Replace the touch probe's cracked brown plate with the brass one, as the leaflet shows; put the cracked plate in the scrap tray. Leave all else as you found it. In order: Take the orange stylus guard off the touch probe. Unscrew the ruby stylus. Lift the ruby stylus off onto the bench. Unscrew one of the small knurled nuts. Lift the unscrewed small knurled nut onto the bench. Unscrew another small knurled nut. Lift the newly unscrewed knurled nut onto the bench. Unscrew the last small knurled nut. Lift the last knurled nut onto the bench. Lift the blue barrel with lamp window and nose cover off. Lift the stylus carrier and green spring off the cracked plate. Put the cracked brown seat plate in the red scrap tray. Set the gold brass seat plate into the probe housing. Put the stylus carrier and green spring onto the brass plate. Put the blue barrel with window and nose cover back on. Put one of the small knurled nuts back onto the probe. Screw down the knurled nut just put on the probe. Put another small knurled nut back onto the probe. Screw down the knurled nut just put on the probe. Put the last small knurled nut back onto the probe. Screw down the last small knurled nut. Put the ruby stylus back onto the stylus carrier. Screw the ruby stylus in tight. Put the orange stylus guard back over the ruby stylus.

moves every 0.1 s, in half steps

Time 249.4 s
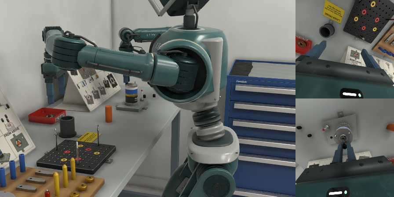C516 R477609701499600499474499404013e551555714 L421595586500600500490500400110e448543516

hold
R500500500500508500500
R500500500500546500500
R500500500500586500500
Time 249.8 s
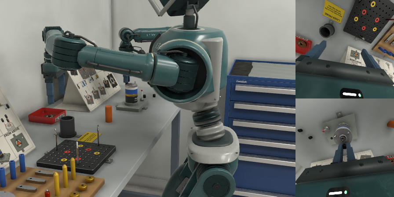C516 R477609701499600499461499408012e551555714 L421595586500600500490500400110e448543516

R500500500500608500500e499504501
R500500500501614501500
R500500500501614501500
R500500500500614500500
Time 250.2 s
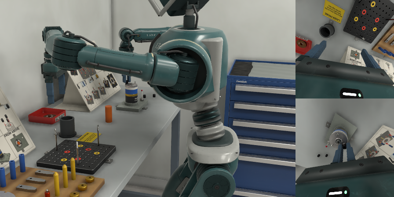C516 R477609701499600500406499465012e551555714 L421595586500600500490500400110e448543516

R499500499500612500500
R499500499500614500500
R499500499500614500500
R499500499500614500500e500506503
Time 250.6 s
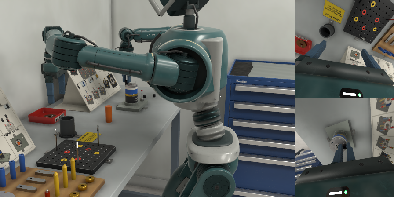C516 R477609701499600500411500545012e551554714 L421595586500600500490500400110e448543516

R499500499500612500500
R499500499500612500500
R499500499500612500500
R499500499500614500500
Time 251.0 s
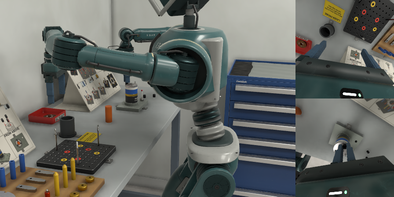C516 R477609701500600499472501596012e551555714 L421595586500600500490500400110e448543516

R499500499501614501500
R499500499501614501500
R497500500500614500500
R497500500500614500500e500506503
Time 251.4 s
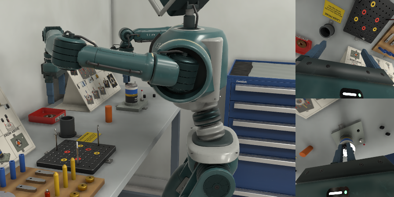C516 R477609701500600499553501585012e551554714 L421595586500600500490500400110e448543516

R497500500501612501500
R497500500501614501500
R499500501500614500500
R499500501500614500500
